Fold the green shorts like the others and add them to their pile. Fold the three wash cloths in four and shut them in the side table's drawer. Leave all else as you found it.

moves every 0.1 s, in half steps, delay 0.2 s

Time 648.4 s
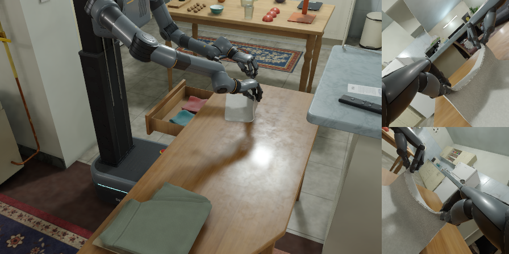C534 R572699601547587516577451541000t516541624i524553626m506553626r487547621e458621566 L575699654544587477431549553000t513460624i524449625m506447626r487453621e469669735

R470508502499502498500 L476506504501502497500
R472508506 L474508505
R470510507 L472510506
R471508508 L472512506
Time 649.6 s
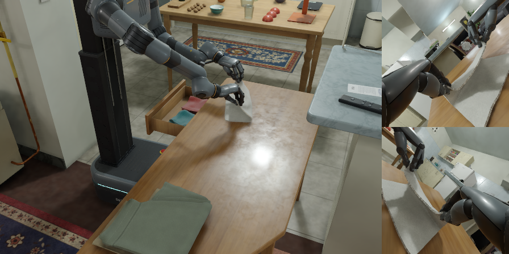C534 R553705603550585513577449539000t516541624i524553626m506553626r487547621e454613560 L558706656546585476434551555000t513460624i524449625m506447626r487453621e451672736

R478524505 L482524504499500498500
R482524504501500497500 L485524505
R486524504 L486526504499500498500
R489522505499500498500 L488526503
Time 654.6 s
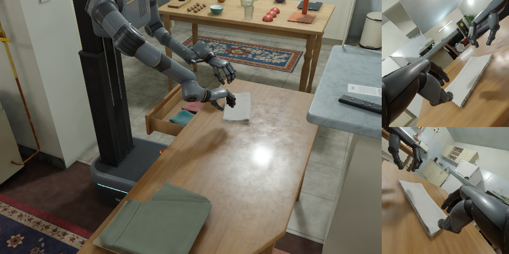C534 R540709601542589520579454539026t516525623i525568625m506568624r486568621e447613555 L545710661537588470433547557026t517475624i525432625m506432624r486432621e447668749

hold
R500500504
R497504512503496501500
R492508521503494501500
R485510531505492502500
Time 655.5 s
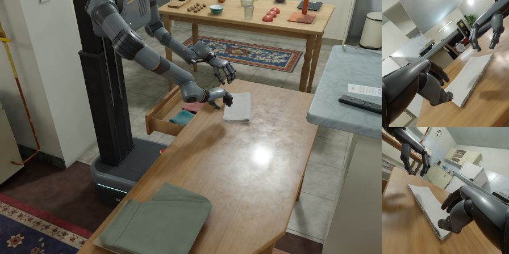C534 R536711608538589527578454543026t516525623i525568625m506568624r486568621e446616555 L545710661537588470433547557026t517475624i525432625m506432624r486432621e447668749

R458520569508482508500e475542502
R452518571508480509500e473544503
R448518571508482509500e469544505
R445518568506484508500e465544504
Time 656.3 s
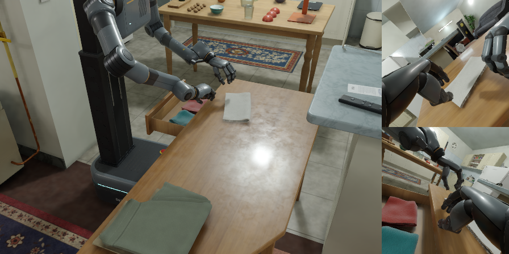C534 R514720637516589542570459559026t516525623i525568625m506568624r486568621e433636558 L545710661537588470433547557026t517475624i525432625m506432624r486432621e447668749

R456506543493498505500e451540513
R461504535493502503500
R464502527490506502500
R472498516489512500500e438534518
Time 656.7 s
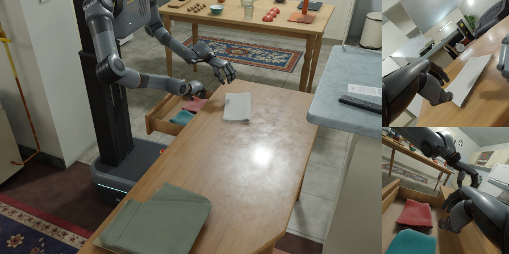C534 R503721646511592539570465562026t516525623i525568625m506568624r486568621e423646561 L545710661537588470433547557026t517475624i525432625m506432624r486432621e447668749

R478496505487518499500e440528518
R484494494486522497500e438524518
R489492485485526496500e436522519
R490488478486530493500e437518521
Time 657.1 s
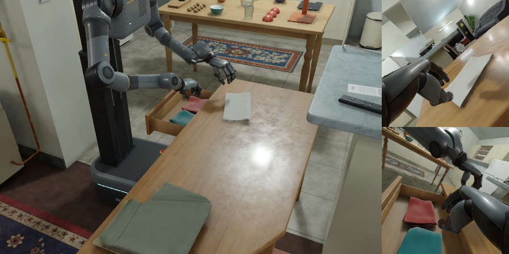C534 R498720646516595528578471556026t516525623i525568625m506568624r486568621e410652565 L545710661537588470433547557026t517475624i525432625m506432624r486432621e447668749

R492484473487532490500e437516521
R495480469486532489500e440512522
R496478467488532488500e444508522
R496474467490532487500e446504521
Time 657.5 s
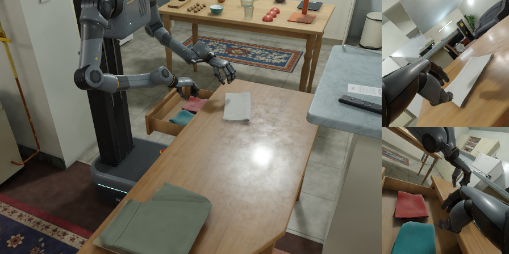C534 R497717640526596514587470539026t516525623i525568625m506568624r486568621e397656569 L545710661537588470433547557026t517475624i525432625m506432624r486432621e447668749

R494474466490530487500e450504520
R495474467490526487500e455502517
R493476470492524486500e462500517
R493478475493522488500e467496514
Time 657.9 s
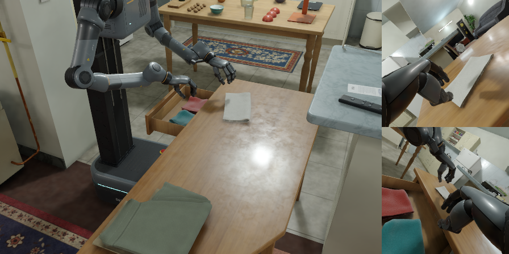C534 R496711631537593500591464522026t516525623i525568625m506568624r486568621e387657574 L545710661537588470433547557026t517475624i525432625m506432624r486432621e447668749

R496480480495518489500e473496512
R497484484496514491500e478498510
R497488488497510493500
R498492495
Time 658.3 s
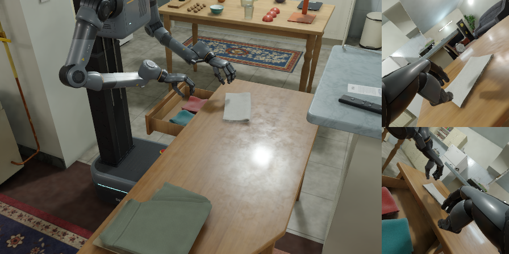C534 R495707626543590492590458512026t516525623i525568625m506568624r486568621e382657576 L545710661537588470433547557026t517475624i525432625m506432624r486432621e447668749

R499498498499502498500
hold
hold
L505500491503506501500r500499500
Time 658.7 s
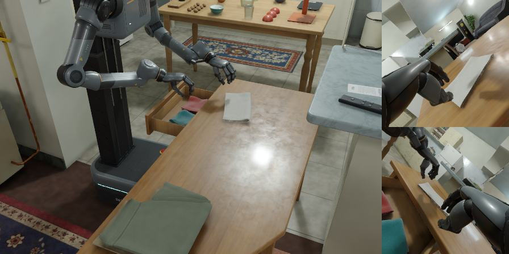C534 R494705625545588490589455509026t516525623i525568625m506568624r486568621e380657577 L545710661537588470433547557026t517475624i525432625m506432624r486432621e447668749

L509500481505512502500t500506500i501494500m500494501r499494500
L514500472508518503500t500511500i501489500m500488501r499489500
R503500503 L514502468510522507500t500516500i502484500m500484501r499488500
L516502462511526506500t500518500i502483500m500483500r499486500
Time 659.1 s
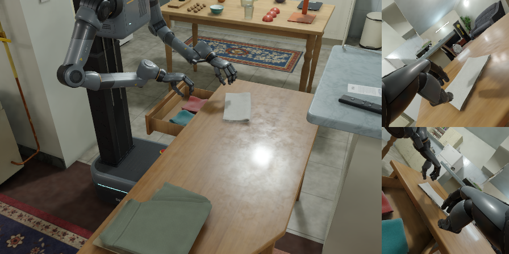C534 R494705625546588490589455509026t516525623i525568625m506568624r486568621e380657577 L546710658534589470436545562032t517477624i526429625m506429625r485429621e452667751

R501500502 L517504460513528505500t500519499i502482499m500482499r498483500
L518504462516530506500m500487499r499484500
L517504464516530506500t500508500
L515504465514530507500
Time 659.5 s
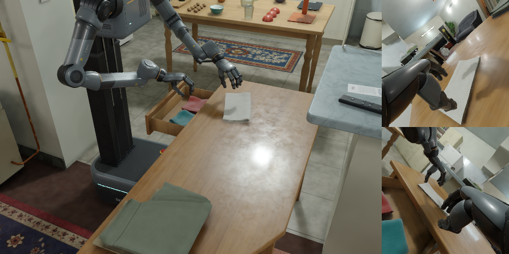C534 R494705625545588490589455509026t516525623i525568625m506568624r486568621e380657577 L549710649525593473448537577074t517498624i528408625m506408625r484410621e474660754

L514504468514530507500
L513504470514530507500
L510506472514530507500
L508506474514530507500
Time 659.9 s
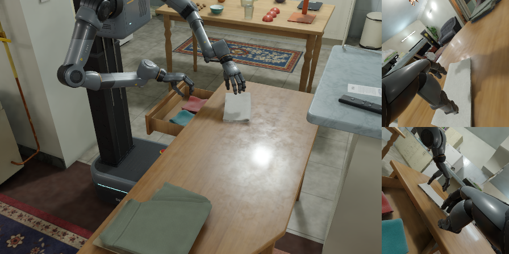C534 R494705625545588490589455509026t516525623i525568625m506568624r486568621e380657577 L553711641514597480467524591083t517503624i528404624m506403624r483403621e502641748

L510506478514530507500
L512506482516528506500e562406418
L511506484515526504500e539438424
L504508485511520504500e517478444
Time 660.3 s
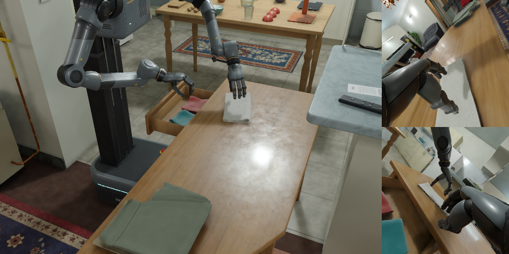C534 R494705625545588489589455509026t516525623i525568625m506568624r486568621e380657577 L555712636507599487485514598083t517503624i528404624m506403624r483403621e515626739

L500510485506516504500e505504461
L501516488506512504500
L501520488506512504500
L503522488505512502500
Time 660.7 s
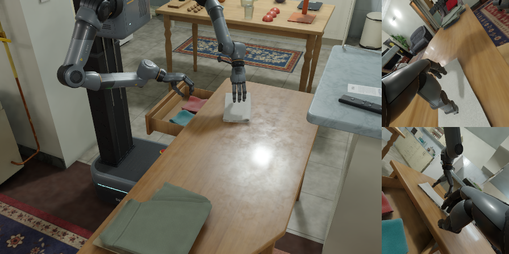C534 R494705625545588490589455509026t516525623i525568625m506568624r486568621e380657577 L555714633504600493499507600083t517503624i528404624m506403624r483403621e520619727

L501526488505512502500
L502524490505510502500
L500524496505510502500
L499518498503508501500
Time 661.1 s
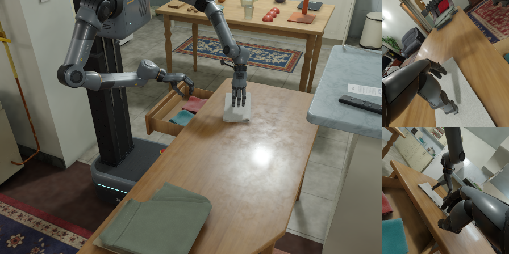C534 R494705625545588490589455509026t516525623i525568625m506568624r486568621e380657577 L555719630501600497508503600083t517503624i528404624m506403624r483403621e518625720

L500514500503506501500
hold
L500504500
hold
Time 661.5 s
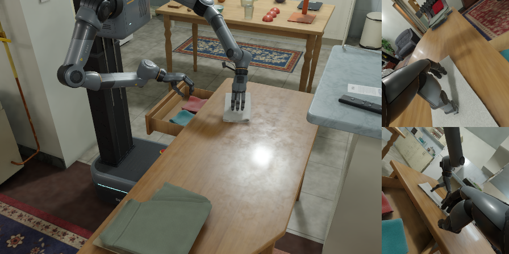C534 R494705625545588490589455509026t516525623i525568625m506568624r486568621e380657577 L555723630499600500513500599083t517503624i528404624m506403624r483403621e517629715

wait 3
L501502502
L501504502
L501504502
L501504502
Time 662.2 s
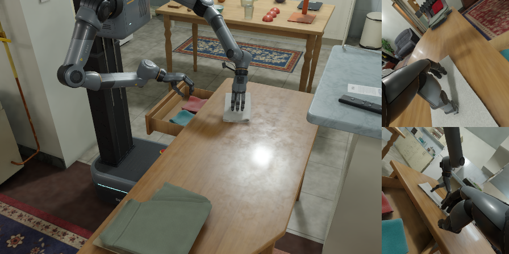C534 R494705625545588490589455509026t516525623i525568625m506568624r486568621e380657577 L555723630500600500513500599083t517503624i528404624m506403624r483403621e517629715

L501504502
L501504502
L501504502
hold
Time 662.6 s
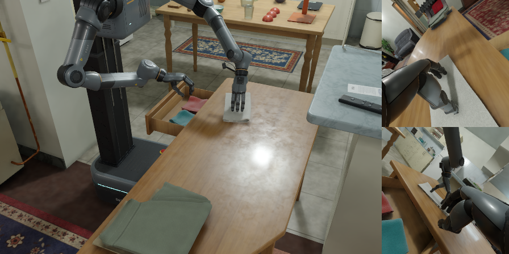C534 R494705625545588490589455509026t516525623i525568625m506568624r486568621e380657577 L555724630499600500513500599083t517503624i528404624m506403624r483403621e516630714

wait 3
Lt500500499
L501504502m500499500
hold
hold
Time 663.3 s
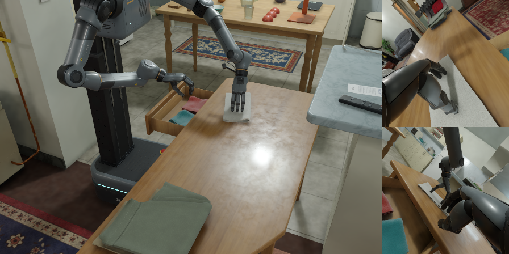C534 R494705625545588490589455509026t516525623i525568625m506568624r486568621e380657577 L555724630500600500513500599083t517503623i528404624m506403624r483403621e516630714

hold
Lm500500501
hold
Lt500500501
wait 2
L500502500500498500500
L498504501502494499500m500499500
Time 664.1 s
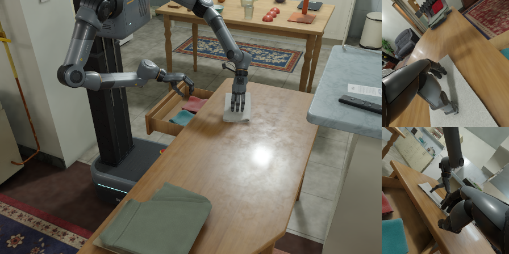C534 R494705625545588490589455509026t516525623i525568625m506568624r486568621e380657577 L555724630500600500513500599083t517504624i528404624m506403625r483403621e516630714

L497504503502490499500
L495502504500488500500
L495502504500484500500i500500501m500499500
L495504504500482500500m500500499
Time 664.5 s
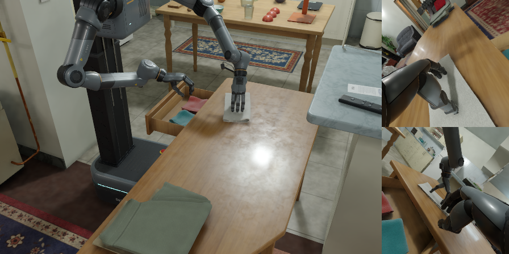C534 R494705625545588490589455509026t516525623i525568625m506568624r486568621e380657577 L555724630500600500508500600084t517503624i528404624m506403625r483403621e517629715

L495504504500480500500
L493504505500480500500m500499500r500502500
L493502505500480500500t500494501i500503500m500501500r500505500
L493504503500480500500t500489502i500506501m500503501
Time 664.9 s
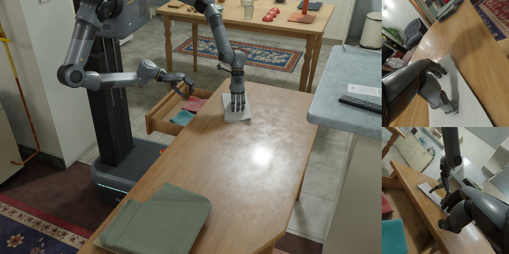C534 R494705625545588490589455509026t516525623i525568625m506568624r486568621e380657577 L554724630500600500494500600084t517503624i528404625m506402624r483403621e518626718

L493504503500480500500t501486502i499508501m500505501
L493504503500480500500t501490501
L493504505500478500500t501495500i500503500m500502500
L495504504500478500500t500500499r500501500
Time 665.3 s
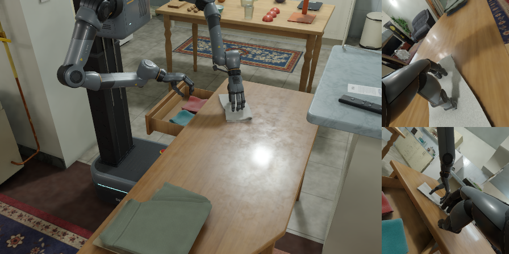C534 R494705625545588490589455509026t516525623i525568625m506568624r486568621e380657577 L552724630500600500480500598070t516494626i528409626m506404625r483408621e519623720

L495504504500480500500t500504499i500499499r500502500
L495504504500480500500t500505499r500503500
L495504504500480500500r500503500
L495504504500478500500t501503499m500501500
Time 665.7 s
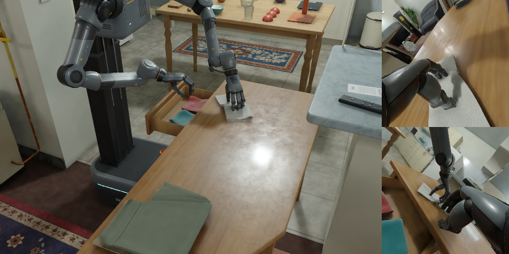C534 R494705625545588490589455509026t516525623i525568625m506568624r486568621e380657577 L550724631500600500465500594068t516493625i527410625m506405625r483409621e516631726

L495504504500478500500t501503500r500502500
L495504504500480500500
L495504504500480500500t500502500m500502500r500502500
L495502504500480500500
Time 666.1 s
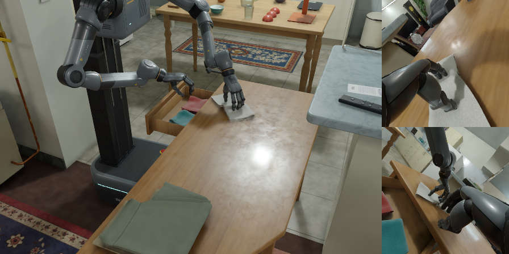C534 R494705625545588490589455509026t516525623i525568625m506568624r486568621e380657577 L549724631500600500450500586073t517497624i528409625m506405625r484412621e510639730

L495502504499480498500
L495504504500482500500m500501500
L495504504500484500500
L497504503500488500500
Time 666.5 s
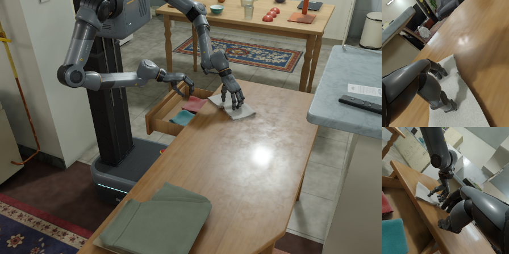C534 R494705625545588490589455509026t516525623i525568625m506568624r486568621e380657577 L548724632500600500438500578073t516498624i528409625m506406625r484413621e507644731

L499504503500492500500
hold
hold
Lt501501500i500499500
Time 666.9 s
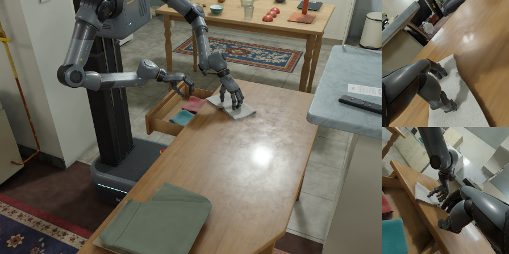C534 R494705625545588490589455509026t516525623i525568625m506568624r486568621e380657577 L547724632500600500433500575074t516498624i528409625m506406625r484413621e505646731

L499502503502496499500
L497504503502492499500
L495504504501488502500
L493502505501486502500
L491502504500484500500
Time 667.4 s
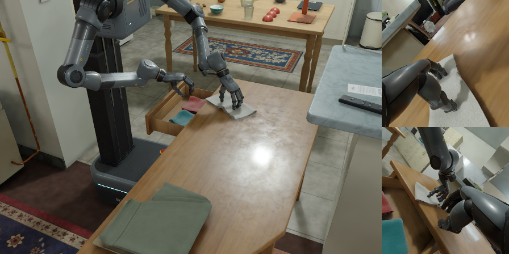C534 R494705625545588490589455509026t516525623i525568625m506568624r486568621e380657577 L547725632500600501430500572075t517498624i528408625m506406625r484413621e504647731

L491502504500482500500
L492504506500480500500
L492504506500480500500
L490502507500480500500
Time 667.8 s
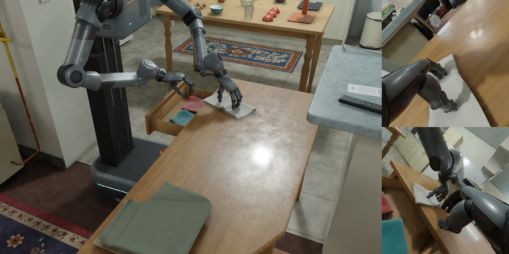C534 R494705625545588490589455509026t516525623i525568625m506568624r486568621e380657577 L545724633500600501422500563075t517499624i528408625m506406625r484413621e501650731

L490502507500480500500
L492504506500482500500
L491502504500482500500
L491502504500480500500
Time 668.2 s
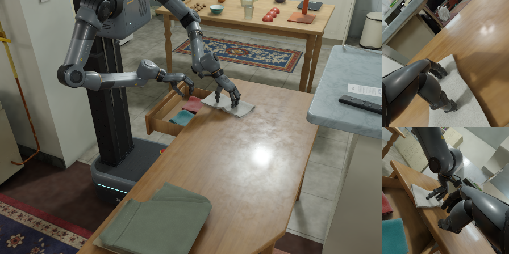C534 R494705625545588490589455509026t516525623i525568625m506568624r486568621e380657577 L543725634500600500415500552075t517499624i528408625m506406625r484413621e499653731

L491504504500480500500
L492504506501482502500
L492502506501484502500
L493502505500488500500
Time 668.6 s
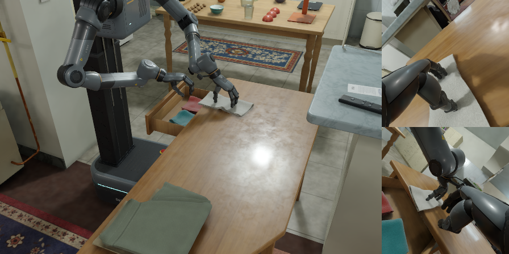C534 R494705625545588490589455509026t516525623i525568625m506568624r486568621e380657577 L541725634501600500408500540075t517499624i528408625m506406625r484413621e496655730

L497504503500492500500
L499504503500494500500
hold
hold
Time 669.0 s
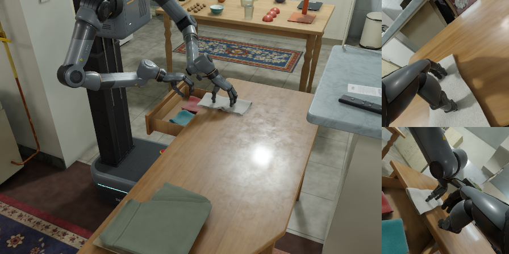C534 R494705625545588490589455509026t516525623i525568625m506568624r486568621e380657577 L540725635500600500405500531075t517499624i528408625m506406625r484413621e494657729

hold
Rt500497500i500503500m500503500r500503500 L501496502
Rt500492500i501509500m500509500r499509500 L499488503
Rt500491500i501510500m500510500r499510500 L499480503
L499474503
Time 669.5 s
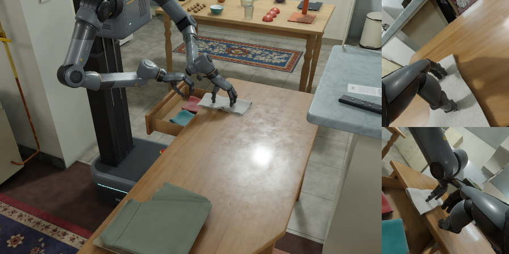C534 R494705625545588490589455509029t516524623i526569625m506569624r485569621e380657577 L540724635500600501405500530075t517499624i528408625m506406625r484413621e494657729

Rm500503500 L499474503499502498500t500501500i500499500m500499500r500498500
L496476506497504497500m500499500r500495500
L488482516494512492500r499494500
L479484527491520484500i500502500m500503500r500498500
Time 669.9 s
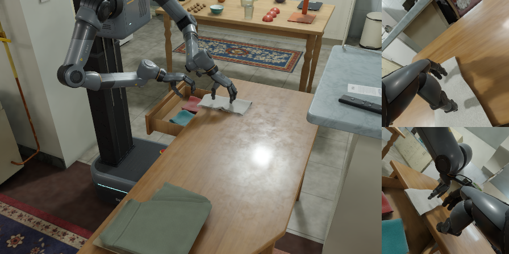C534 R494705625545588490589455509045t516516623i526578625m506578624r485578621e380657577 L539719636501600500405501531075t517499624i528408625m506406625r484412621e494656732

R501500502501500497500 L471486539489522479500t500499500i500501500m500501500e485486570
R500502504502498495500 L464488548487522480500t500489501i500506501m500503500r500504500
R501506506502498490500 L458490553488524481500t500497500i500503500m500504500
R501510508506498489500 L456492554488524481500t500496500i500503500m500505500r500505500
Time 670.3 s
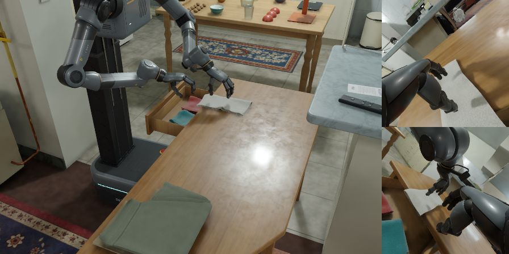C534 R495705625546588490589454509046t516516623i526578625m506578624r485578621e380657577 L536715640511599494410513542075t517500624i528408625m506408625r483409621e492655742

R504514509506498489500 L458496549487522480500t500502499i500501499m500505500r500504500
R504518514506498489500 L462500543487522480500t500498499i500503499m500505500r500505500e462482558
R506522519506498489500 L465504535483520481500t500494499i500504500m500505500r500505500e460486548
R507526521505498487500 L466510532481518482500t500495500i500505500m500505500r500505500e454494540
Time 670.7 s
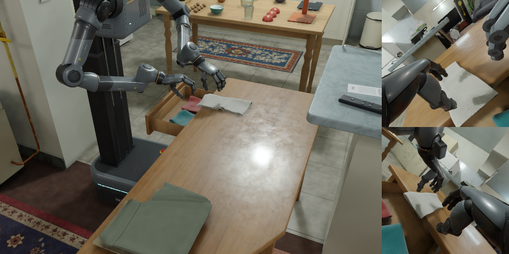C534 R495707626553585494585448508046t516516623i526578625m506578624r485578621e378657580 L527713651524595482422530554065t517494624i527412625m506412625r484414621e484651759

R508528523505496487500 L466518532479516483500t500496500i499506500m500505500r500505500e454498533
R509530525506496489500 L468524531479516483500t500496500m500505500
R509534526506496489500 L470530531481516482500t500496500i500504500
R510536528506498489500 L471536528481518482500t500496500
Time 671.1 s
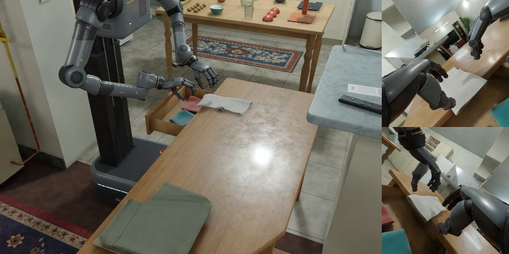C534 R497713631562579499579439508046t516516623i526578625m506578624r485578621e382660581 L519714658535587465437550559054t517489624i527419625m506419625r484420621e473648770

R510534528506498489500 L471536524482518484500t500493500i500504500m500502500
R509532526505498491500 L477534521484514488500t500499500i500501500m500501500
R507526521504498494500 L481530517487512490500t500494499i500504499m500502499
R505520517502498495500 L485522511490510491500t500502500i500499500m500499500
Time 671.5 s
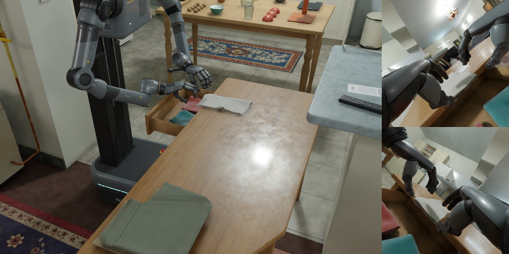C534 R499719636567574502574433506046t516516623i526578625m506578624r485578621e388663582 L513719662541577451450563559046t517485624i526422625m506422625r485421621e475646770

R503512512 L492512506m500499500
R502504504
hold
hold
